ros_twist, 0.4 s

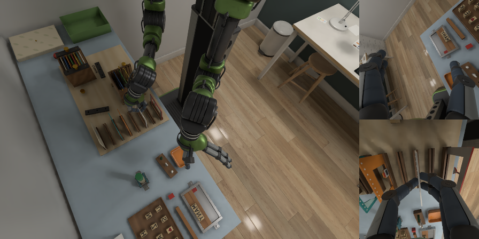R 397 128 110, -8 0 -100, -100 2 8, 0, tips 0 -8 146, 12 8 147, -12 8 147. L 336 535 319, -18 68 -71, 67 -45 -59, 126, tips 0 75 145, 12 -74 147, -12 -74 147. Base. Camera 521 545 917, -30 -30 -91, -83 55 9

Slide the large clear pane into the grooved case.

right_twist: {linear: {x: -0.002, y: -0.001, z: 0.133}, angular: {x: 0.00, y: 0.00, z: 0.00}}
right_gripper: {position: 0.000}
right_thumb: {thumb_x: 0.000, thumb_y: 0.006, thumb_z: -0.003}
right_index: {index_x: 0.000, index_y: -0.009, index_z: -0.002}
right_middle: {middle_x: 0.000, middle_y: -0.006, middle_z: 0.000}
left_twist: {linear: {x: 0.000, y: 0.000, z: 0.000}, angular: {x: 0.00, y: 0.00, z: 0.00}}
left_gripper: {position: 0.126}
left_thumb: {thumb_x: 0.000, thumb_y: 0.000, thumb_z: 0.000}
left_index: {index_x: 0.000, index_y: 0.000, index_z: 0.000}
left_middle: {middle_x: 0.000, middle_y: 0.000, middle_z: 0.000}
cmd_vel: {linear: {x: 0.000, y: 0.000}, angular: {z: 0.000}}
